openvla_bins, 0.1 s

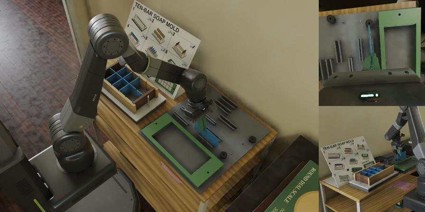R 173 88 1245, 22 79 58, -75 51 -41, 2. Base. Camera 1824, 0 -63 -78

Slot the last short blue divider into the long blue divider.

121 120 125 128 122 122 0 128 128 128
